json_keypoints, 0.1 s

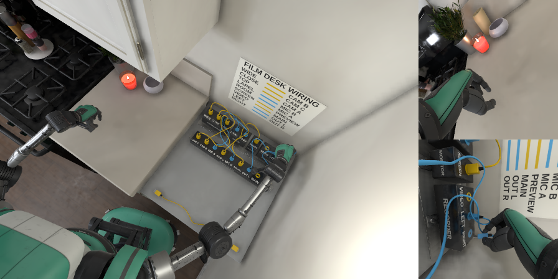R 657 -694 112, 22 -69 -69, 97 25 6, 1, tips 13 35 124, 21 55 126, 6 46 62, -10 44 55, -22 42 50. L 559 203 102, -1 0 -100, -100 0 1, 9, tips 15 -30 124, 15 -65 125, 6 -43 74, -10 -40 66, -21 -39 60. Base. Camera 268 -336 1028, 36 2 -93, 27 -96 8
{"right": {"points": [631.1, -611.2, 194.5, 647.2, -696.8, 111.3, 667.2, -691.7, 112.5], "thumb": [13.3, 34.8, 124.4], "index": [20.7, 55.1, 126.3], "middle": [6.4, 45.8, 61.9], "ring": [-10.4, 43.7, 55.1], "little": [-22.4, 42.5, 50.3]}, "left": {"points": [560.5, 202.7, 222.2, 544.7, 203.0, 102.3, 574.1, 203.1, 102.0], "thumb": [15.2, -29.5, 124.0], "index": [15.4, -64.5, 125.1], "middle": [6.2, -43.4, 73.9], "ring": [-9.9, -40.1, 66.1], "little": [-21.4, -39.4, 59.8]}, "base": [0.0, 0.0, 0.000]}

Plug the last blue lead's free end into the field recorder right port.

{"right": {"points": [627.0, -611.1, 192.5, 647.0, -696.1, 109.5, 666.3, -691.2, 111.5], "thumb": [16.7, 50.0, 119.7], "index": [19.6, 38.0, 119.2], "middle": [6.4, 45.8, 61.8], "ring": [-10.5, 43.9, 54.7], "little": [-22.0, 42.5, 50.5]}, "left": {"points": [560.7, 203.0, 222.0, 544.8, 203.2, 102.1, 574.4, 203.3, 101.9], "thumb": [15.1, -29.6, 124.0], "index": [14.8, -64.7, 124.9], "middle": [6.5, -43.6, 73.6], "little": [-20.8, -39.5, 59.0]}}
